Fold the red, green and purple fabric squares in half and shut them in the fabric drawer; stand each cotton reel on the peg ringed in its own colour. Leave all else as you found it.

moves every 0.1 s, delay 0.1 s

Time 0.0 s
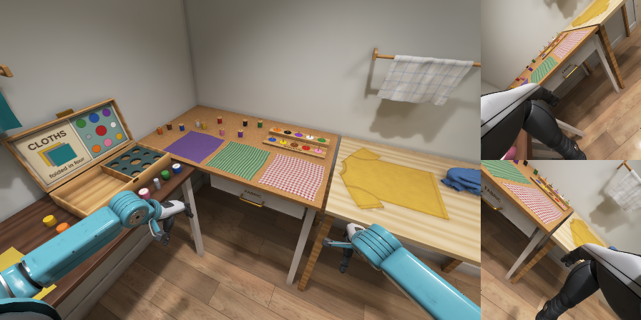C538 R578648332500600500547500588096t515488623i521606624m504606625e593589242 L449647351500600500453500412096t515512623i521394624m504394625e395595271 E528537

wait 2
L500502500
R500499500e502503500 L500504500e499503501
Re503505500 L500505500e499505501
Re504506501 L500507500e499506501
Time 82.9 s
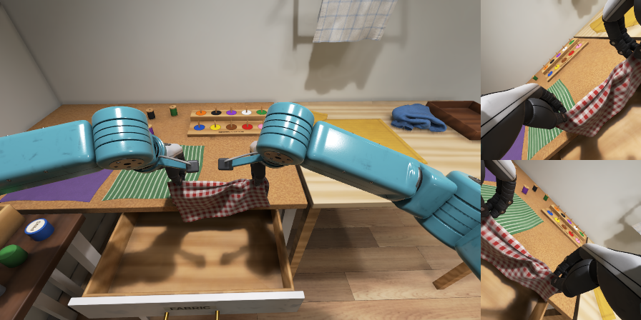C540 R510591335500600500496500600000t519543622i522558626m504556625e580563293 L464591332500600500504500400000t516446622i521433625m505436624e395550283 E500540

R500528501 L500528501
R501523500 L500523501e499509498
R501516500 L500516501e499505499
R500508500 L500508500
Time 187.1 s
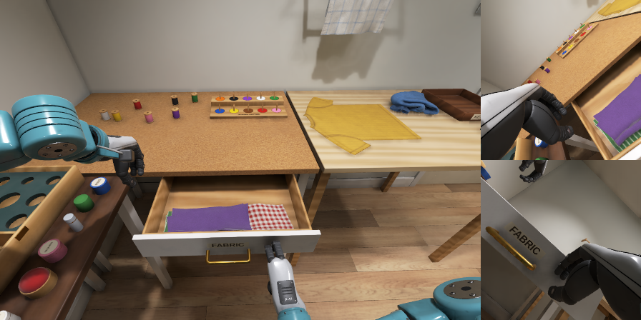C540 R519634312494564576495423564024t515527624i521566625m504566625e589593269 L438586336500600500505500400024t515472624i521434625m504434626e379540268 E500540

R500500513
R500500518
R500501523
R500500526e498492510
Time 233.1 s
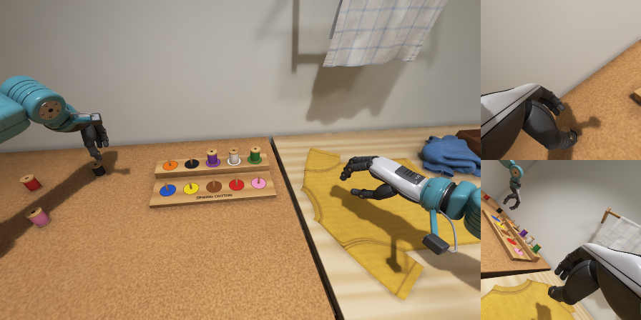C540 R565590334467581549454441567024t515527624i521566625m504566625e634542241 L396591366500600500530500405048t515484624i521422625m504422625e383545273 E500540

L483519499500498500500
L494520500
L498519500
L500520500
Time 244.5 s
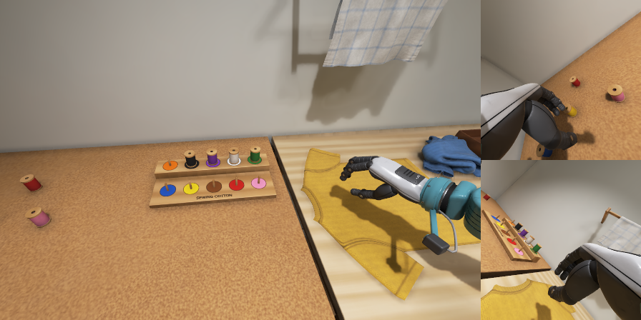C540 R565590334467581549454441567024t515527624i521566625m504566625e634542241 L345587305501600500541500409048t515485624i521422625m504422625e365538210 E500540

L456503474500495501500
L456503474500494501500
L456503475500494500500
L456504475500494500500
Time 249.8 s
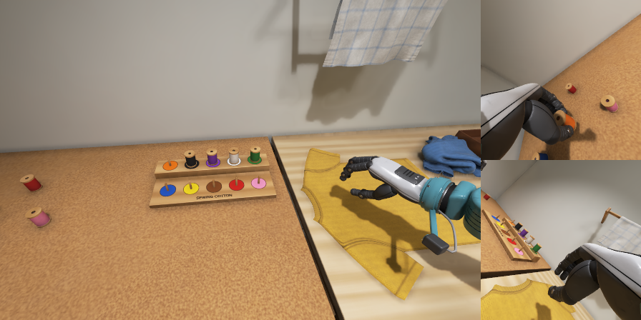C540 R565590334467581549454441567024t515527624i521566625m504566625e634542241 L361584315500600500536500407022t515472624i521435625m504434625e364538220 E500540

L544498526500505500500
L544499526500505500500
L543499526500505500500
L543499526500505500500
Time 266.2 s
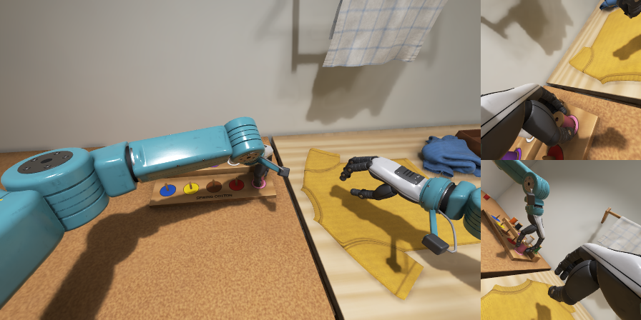C540 R565590334467581549454441567024t515527624i521566625m504566625e634542241 L514603353500600503464503407035t515479624i521429625m504427625e438554297 E500540

hold
hold
Li500499500
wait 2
L500495500
L500490500499500500500
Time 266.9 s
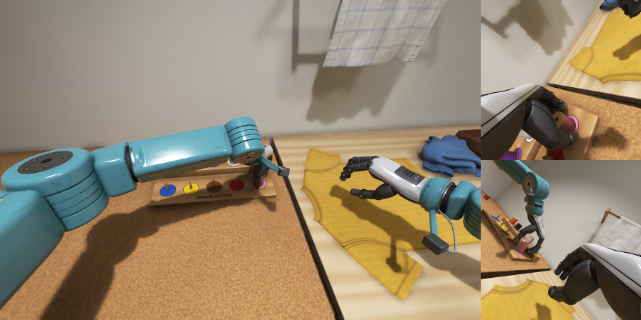C540 R565590334467581549454441567024t515527624i521566625m504566625e634542241 L514603353500600503464503407045t515483624i521423625m504423625e438554297 E500540

L500483500
L500479500499500500500
L500478500499500500500
L498478500498500500500
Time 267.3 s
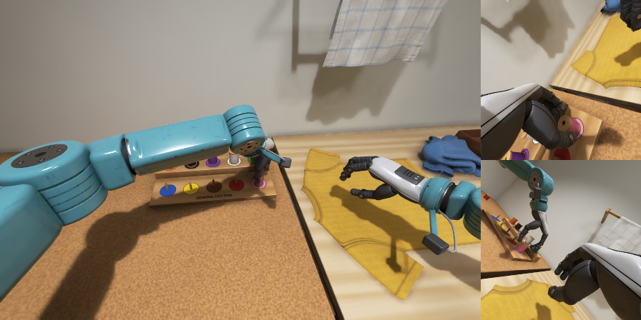C540 R565590334467581549454441567024t515527624i521566625m504566625e634542241 L514596353500600502464502407045t515483624i521423625m504423625e438550298 E500540

L489479501498498500500
L478481501499496500500
L464488500500494500500e469493498
L454496499500493500500e460496495
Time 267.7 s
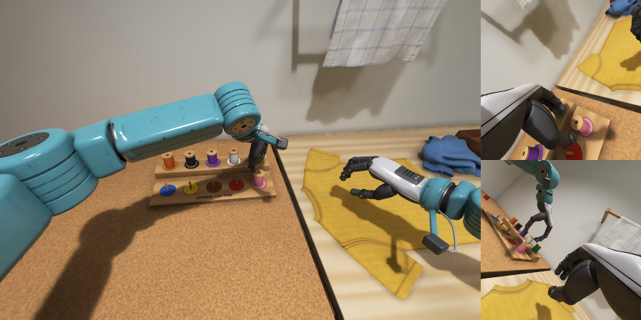C540 R565590334467581549454441567024t515527624i521566625m504566625e634542241 L507587353500600500467500406045t515483624i521423625m504423625e431546298 E500540

L449500499499492500500e458500492
L449500500499492500500e460501490
L450501500500492500500e462501488
L449501500500492500500e463500486
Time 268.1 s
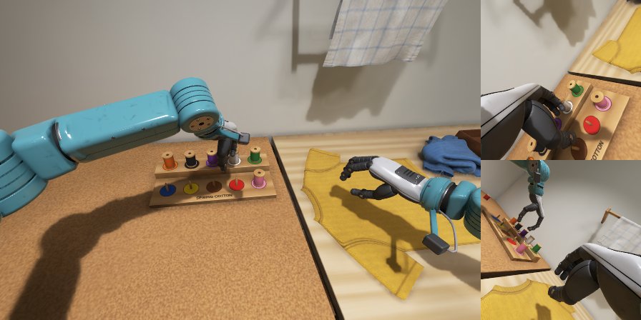C540 R565590334467581549454441567024t515527624i521566625m504566625e634542241 L486587353500600500478500402045t515483624i521423625m504423625e413546294 E500540

L449500500499492500500
L449500499499492501500
L449500499500492501500
L449500500500492500500
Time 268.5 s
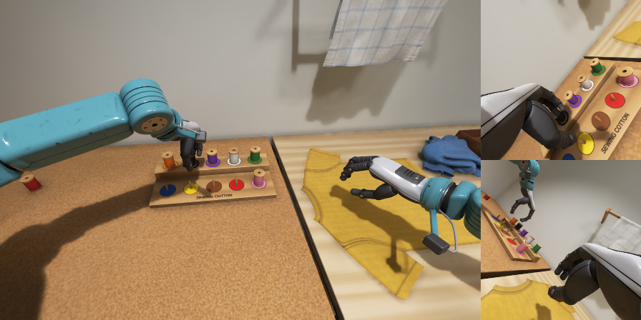C540 R565590334467581549454441567024t515527624i521566625m504566625e634542241 L464587352500600500490500400045t515483624i521423625m504423625e398546286 E500540

L449500500500492500500e473497480
L450500500500491500500e474496479
L450500500500491500500e476497479
L449501500499492500500
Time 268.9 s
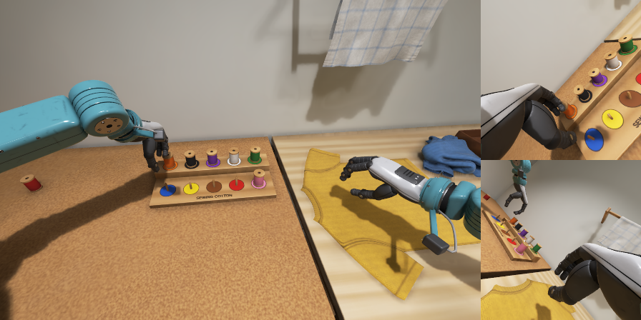C540 R565590334467581549454441567024t515527624i521566625m504566625e634542241 L442587352500600501503501400045t515483624i521423625m504423625e387546277 E500540

L449501500499492500500
L449502499500492501500
L449503499500492501500
L449503500500492500500
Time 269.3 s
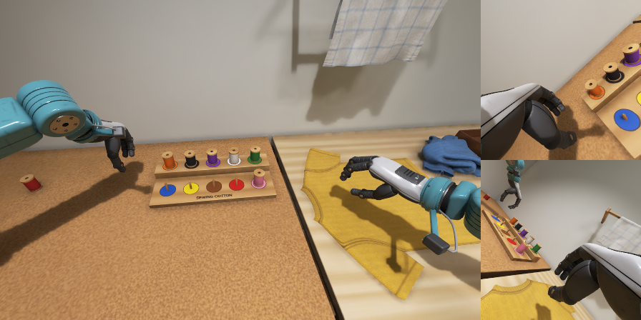C540 R565589334467581549454441567024t515527624i521566625m504566625e634542241 L420587352500600500515500401045t515483624i521423625m504423625e379546268 E500540

L449502500500492500500
L449502499500492500500e489496483
L449502499500492500500e491495486
L449502500500492500500
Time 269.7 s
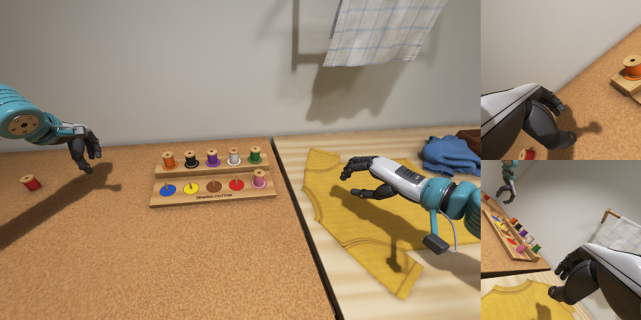C540 R565590334467581549454441567024t515527624i521566625m504566625e634542241 L398589352501600500527500404045t515483624i521423625m504423625e374545260 E500540

L450503500500492501500
L450502500500491501500
L449503499500491500500
L449503499501492500500
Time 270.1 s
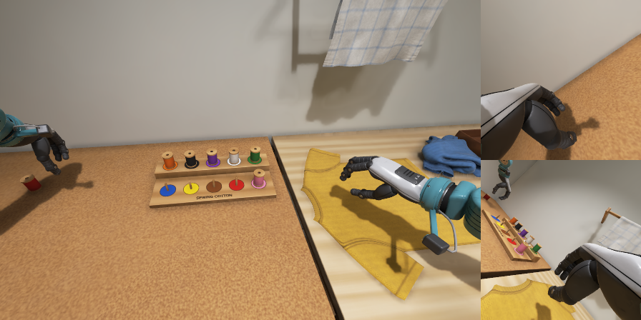C540 R565590334467581549454441567024t515527624i521566625m504566625e634542241 L376590352500600499539499408045t515483624i521423625m504423625e372545257 E500540

L449503499501492501500
L453506500500492501500
L466512500500494501500
L481517500
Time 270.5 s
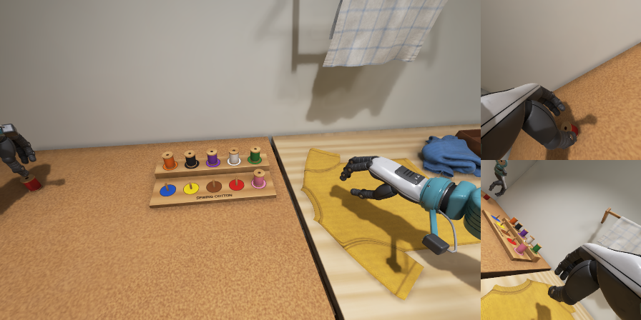C540 R565590334467581549454441567024t515527624i521566625m504566625e634542241 L355592351501600500549500413045t515483624i521423625m504423625e373546258 E500540

L492519500500499500500
L498521500e501503501
L500521500
L500519500
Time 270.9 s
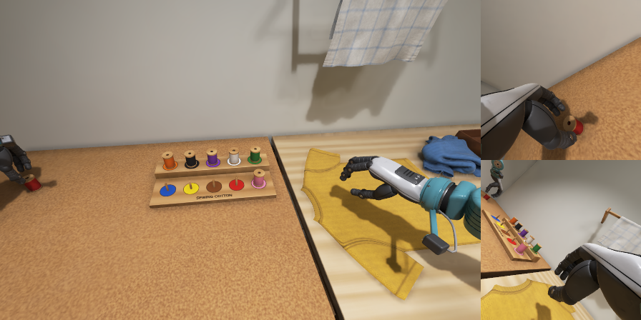C540 R565590334467581549454441567024t515527624i521566625m504566625e634542241 L352600351501600500550500414045t515483624i521423625m504423625e373548258 E500540

L500516500
L500512500
hold
L500502500
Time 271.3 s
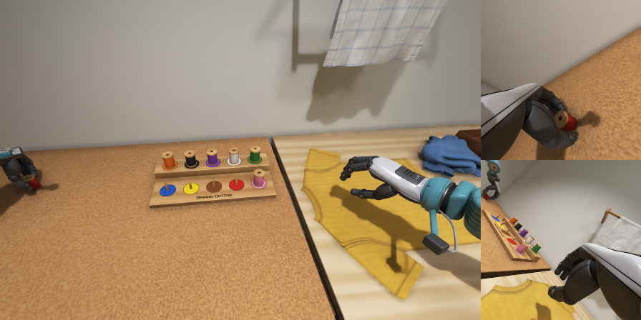C540 R565590334467581549454441567024t515527624i521566625m504566625e634542241 L352606351501600500550500414045t515483624i521423625m504423625e374550258 E500540

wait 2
Lt500497500i500502500m500503500
Lt500492500i500508500m500508500
Lt500488500i500511500m500512500
Lt500489500i500511500m500511500
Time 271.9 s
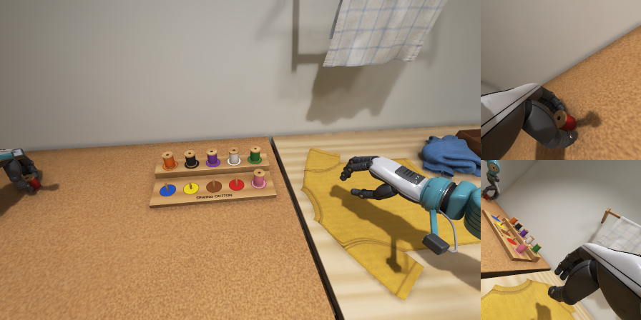C540 R565590334467581549454441567024t515527624i521566625m504566625e634542241 L352607351500600500550500414036t515478624i521428625m504428625e374550258 E500540

Lt500499500i500501500m500501500
Lt500496499i499502499m500500499
Lt501491497i499505498m500501498
Lt501489497i499507498m500503498
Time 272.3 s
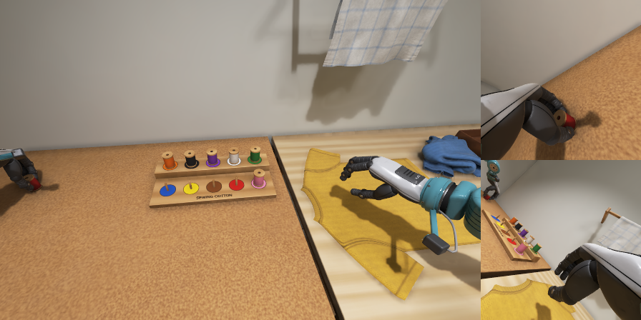C540 R565590334467581549454441567024t515527624i521566625m504566625e634542241 L352607351500600500550500414025t515473624i521433625m504433625e374550258 E500540

Lt501489497i500508498m500504499
hold
hold
hold
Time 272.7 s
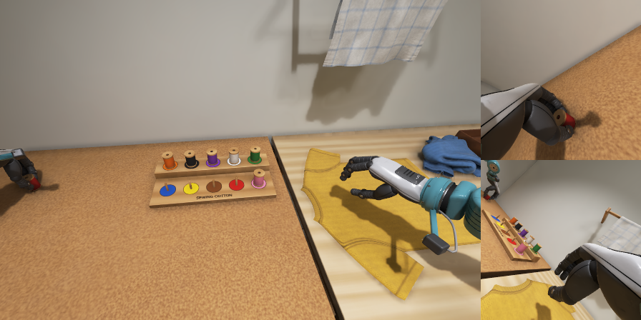C540 R565590334467581549454441567024t515527624i521566625m504566625e634542241 L352607351500600500550500414023t516472624i521433625m504434625e374550258 E500540

L500494500
L500487500
L500479500
L501474500
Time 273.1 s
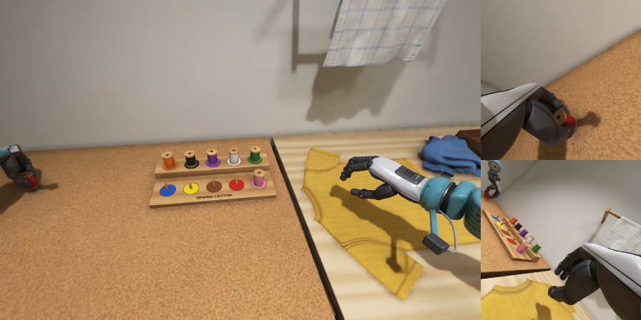C540 R565590334467581549454441567024t515527624i521566625m504566625e634542241 L352601351500600500550500414023t516472624i521433625m504434625e373548258 E500540

L502472500
L506473500
L520479500500503500500
L535485500500506500500
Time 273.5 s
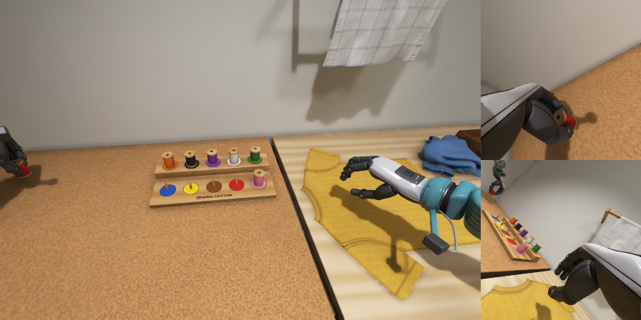C540 R565590334467581549454441567024t515527624i521566625m504566625e634542241 L356591351500600500549500413023t516472624i521433625m504434625e372545257 E500540

L545491500500508500500
L550495500500508500500e500497501
L551497500500508500500e501496503
L551497500500508500500
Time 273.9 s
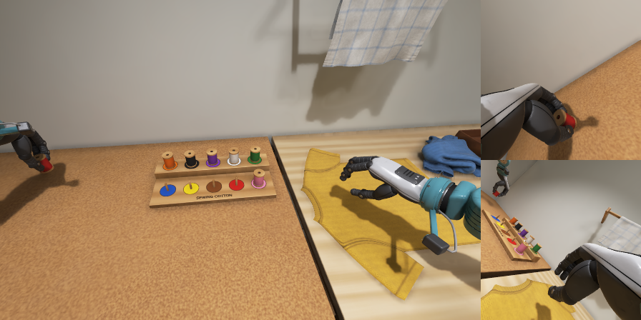C540 R565590334467581549454441567024t515527624i521566625m504566625e634542241 L376588351500600501539501408023t516472624i521433625m504434625e372544257 E500540

L551497500499508499500
L551497500499508499500
L550497500500508500500
L550497500500508500500
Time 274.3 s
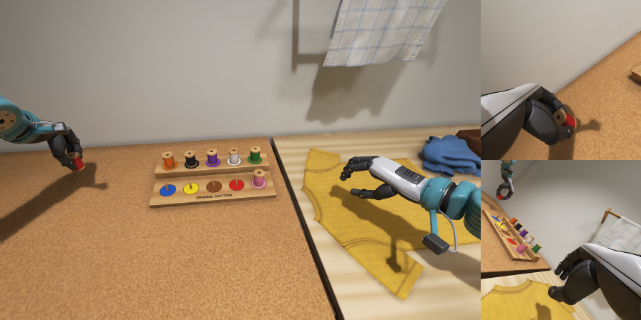C540 R565590334467581549454441567024t515527624i521566625m504566625e634542241 L398586351500600500527500404023t516472624i521433625m504434625e374544261 E500540

L551497500500508499500
L551497500500509499500e512498518
L551497500500509500500t500490498e513497518
L550497500500508500500e516499521
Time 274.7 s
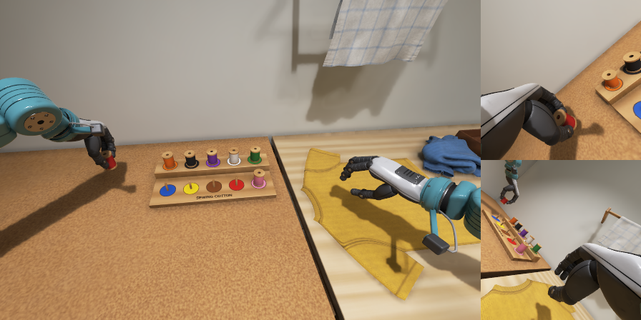C540 R565590334467581549454441567024t515527624i521566625m504566625e634542241 L420585351500600500515500401023t515472624i521433625m504434625e379544268 E500540

L550498500500508499500e518501522
L551499500500508499500e519501521
L551499499500508499500e522500522
L550499499500508499500
